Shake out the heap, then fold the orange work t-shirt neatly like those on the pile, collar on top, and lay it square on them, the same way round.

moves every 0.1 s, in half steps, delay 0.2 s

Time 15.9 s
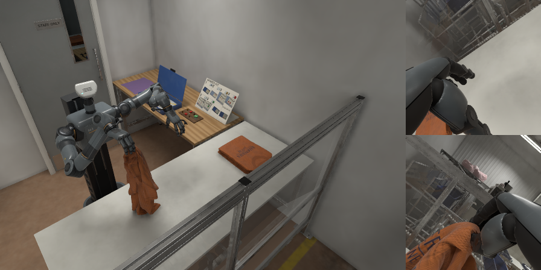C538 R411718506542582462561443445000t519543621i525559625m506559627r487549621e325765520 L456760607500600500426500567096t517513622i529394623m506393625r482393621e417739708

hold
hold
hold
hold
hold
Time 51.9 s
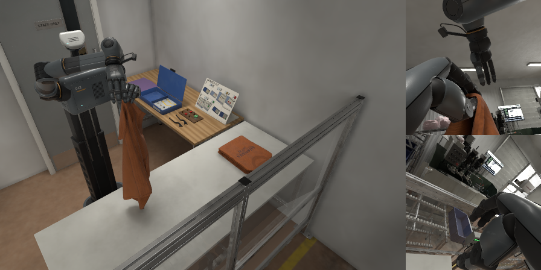C538 R416634491509595469526467409062t517507624i527586625m506586624r484587621e322631539 L409658527496517402467593518000t517456621i524443626m506447625r487452621e378743627

R427536453498468496500e381522443
R422536451498466496500e385532452
R424536452498466496500e393536464
R430536454500468496500e399538474
R433536457499468498500e408538484
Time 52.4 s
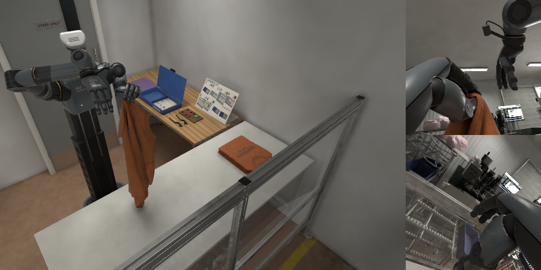C538 R398642476521593469553463424083t517497624i528596625m506596624r483597621e289637524 L409658527496517402467593518000t517456621i524443626m506447625r487452621e378743627

R433536457499466498500e415536491
R432536455499466498500e423536499
R430536454498468496500e432532504
R429536453498468496500
R429536453499466498500
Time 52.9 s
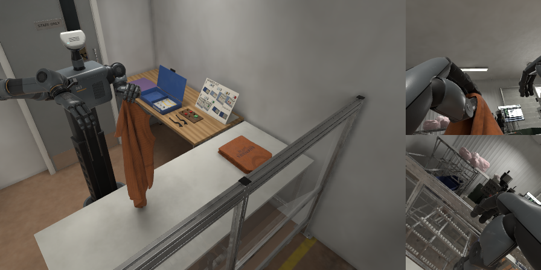C538 R382650466531592475571460442083t517497624i528596625m506597624r483597621e271645521 L410658528496517402467593518000t517456621i524443626m506447625r487452621e378743627

R432534454499466498500
R438532457497468499500
R461520476497480499500
R486508493
hold
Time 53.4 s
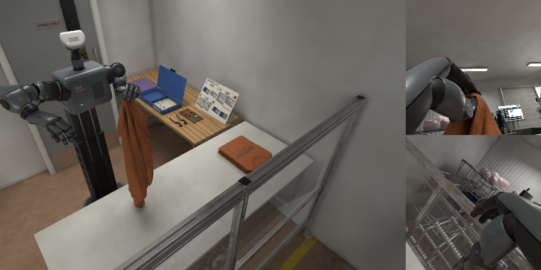C538 R364660454539591484584458466083t517497624i528596625m506597624r483597621e258652523 L410658527496517402467593518000t517456621i524443626m506447625r487452621e378743627

hold
hold
hold
hold
hold
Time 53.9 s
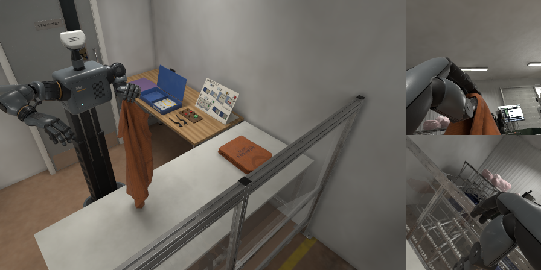C538 R364660454539591484584458466083t517497624i528596625m506597624r483597621e258652523 L410658528496517402467593518000t517456621i524443626m506447625r487452621e378743627

hold
hold
R501498502
hold
hold
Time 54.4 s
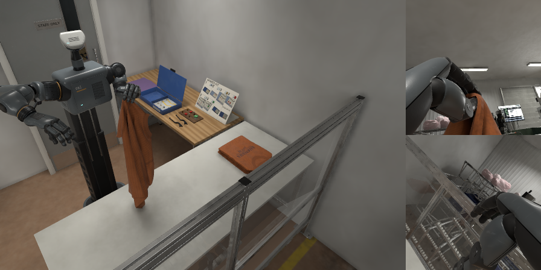C538 R364660454539591484584458466083t517497624i528596625m506597624r483597621e258652523 L410658527496517402467593518000t517456621i524443626m506447625r487452621e378743627

hold
hold
hold
hold
hold
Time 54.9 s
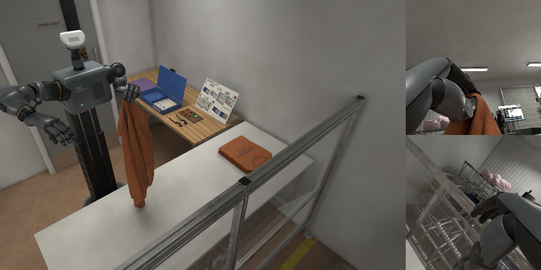C538 R364660453539591484584458466083t517497624i528596625m506597624r483597621e258652523 L410658527496517402467593518000t517456621i524443626m506447625r487452621e378743627

hold
hold
hold
hold
hold
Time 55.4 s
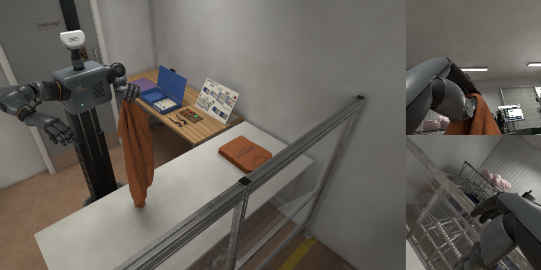C538 R364660454539591484584458466083t517497624i528596625m506597624r483597621e258652523 L410658527496517402467593518000t517456621i524443626m506447625r487452621e378743627

hold
hold
hold
hold
hold
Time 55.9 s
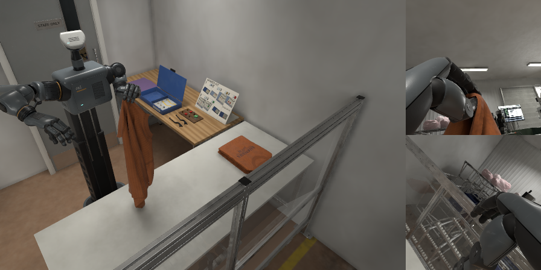C538 R364660454539591484584458466083t517497624i528596625m506597624r483597621e258652523 L410658527496517402467593518000t517456621i524443626m506447625r487452621e378743627

hold
hold
hold
hold
hold
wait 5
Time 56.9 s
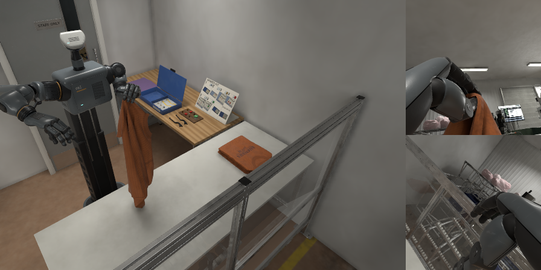C538 R364660454539591484584458466083t517497624i528596625m506597624r483597621e258652523 L410658527496517402467593518000t517456621i524443626m506447625r487452621e378743627

hold
hold
hold
hold
hold
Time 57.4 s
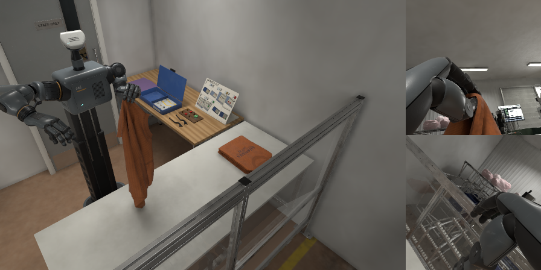C538 R364660454539591484584458466083t517497624i528596625m506597624r483597621e258652523 L410658527496517402467593518000t517456621i524443626m506447625r487452621e378743627

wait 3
R490528507503492497500 L504492505505500507500e516494497
R481556511507486495500 L510486509512502512500e533488496
R474570511508484494500 L514484511515502515500e545482498
R475570513508482494500 L516484511515502515500e551478502
R478570514507482495500 L516484511515502513500e554476503
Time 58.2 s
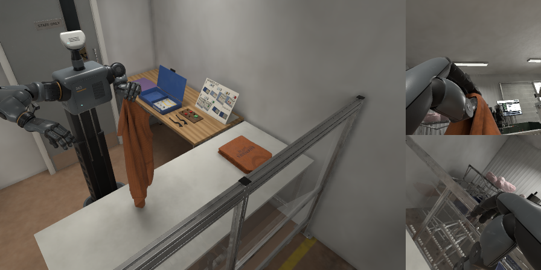C538 R361670455543590490585457471083t517497624i528596625m506597624r483597621e255654524 L412656529494524403461589525000t517456621i524444626m506447625r487452621e384741627

R478568514507484495500 L516484511515502513500e554474504
R478568514508484494500 L516484511515500515500e558470507
R477566512508482494500 L516484511515500515500e557466510
R477568512508482494500 L516484511515502513500e558464512
R479566511507484495500 L516484511515502513500e553464512
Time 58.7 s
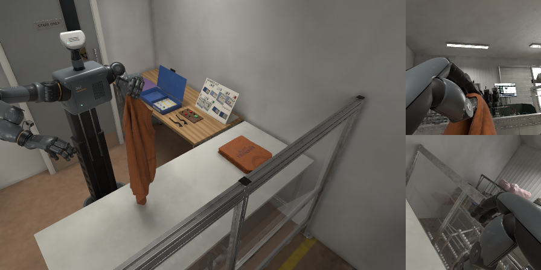C538 R355689459548588503587454482083t517497624i528596625m506597624r483597621e251657525 L416653531489536407449578537000t517456621i524444626m506447625r487452621e399733628

R484552509505486498500e503518492 L512488508511502510500e536472506
R490536507504490498500e500524491 L507492506508502508500e517482499
R490530507504492498500e495530493 L504494505507500506500e509488496
R490528507504494498500e495530493 L504492505507500506500
R487532506504492498500e496530495 L507490506507500506500
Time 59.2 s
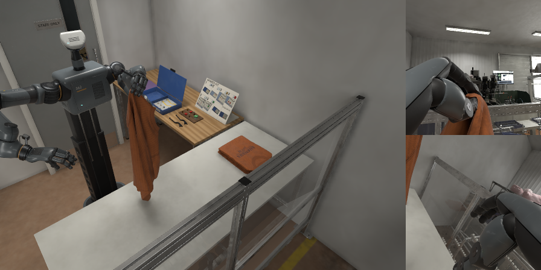C538 R351701462549586513587452490083t517497624i528596625m506597624r483597621e251663523 L419650533484544412443569545000t517456621i524444626m506447625r487452621e407727629

R484544509505488496500e497540493 L510490507508502509500
R481560511507486495500e496554491 L515488509512502512500
R478570510508484494500e501558488 L515486509515502513500
R478570510508484494500e506554489 L515486509515502515500
R479568511507484495500e505560491 L515484509515502515500
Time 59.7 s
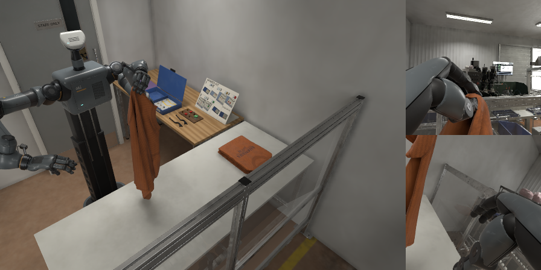C538 R347715464550583522586449497083t517497624i528596625m506597624r483597621e251674521 L421648535478550416438559552000t516456621i524444626m506447625r487452621e411721627

R478568514507482495500e506566493 L516484511515500513500
R479570516507482495500e511570495 L516484511515500513500
R480568513507484495500e517574495 L516484511515502513500
R479568511507484495500e518574501 L517486510515502515500
R479566511507484497500e526572500 L517486510515502513500
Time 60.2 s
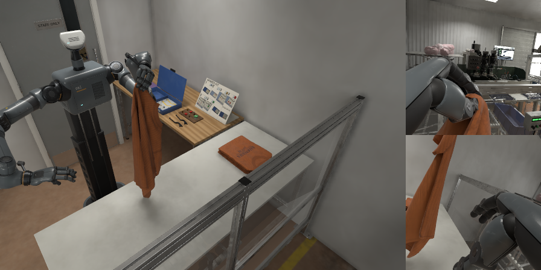C538 R341733468550579535583444507083t517497624i528596625m506597624r483597621e253692519 L425644538470558424432543560000t516456621i524444626m506447625r487452621e415711624

R488542507505490498500
R497514503502496499500 L502494504503500503500
hold
hold
R499498503
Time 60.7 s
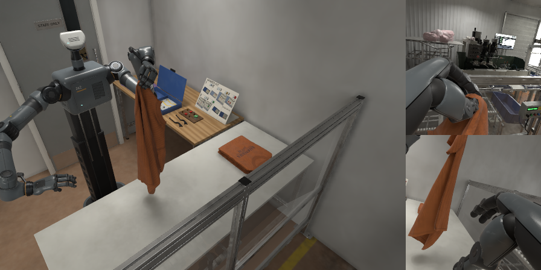C538 R338743470549577542581442511083t517497624i528596625m506597624r483597621e257702519 L427643539465561429430533563000t516456621i524444626m506447625r487452621e417706623

L500500500
hold
hold
hold
hold
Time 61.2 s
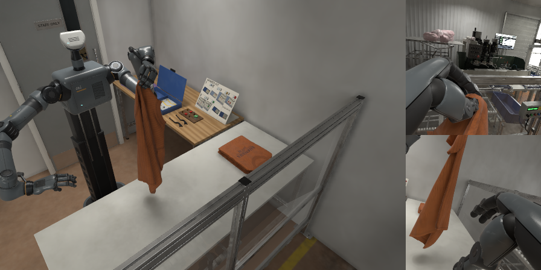C538 R338743470549577542581443511083t517497624i528596625m506597624r483597621e257701519 L427643539465561429430534563000t516456621i524444626m506447625r487452621e417706623

hold
hold
hold
hold
hold
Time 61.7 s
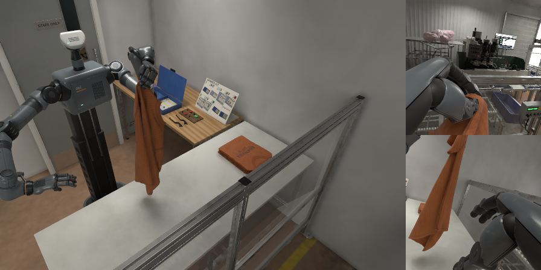C538 R338742470549577542581443511083t517497624i528596625m506597624r483597621e257701519 L427643539465561429430534563000t516456621i524444626m506447625r487452621e417706623

hold
hold
hold
hold
hold
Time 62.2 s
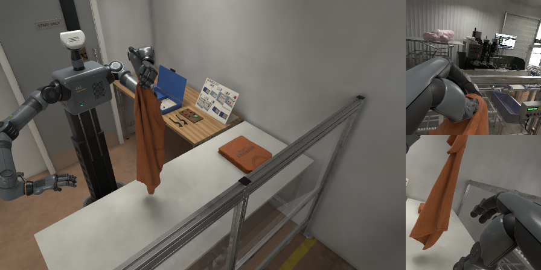C538 R338742470549577542581443511083t517497624i528596625m506597624r483597621e257701519 L427643539465561429430534563000t516456621i524444626m506447625r487452621e417706623

hold
hold
hold
hold
hold
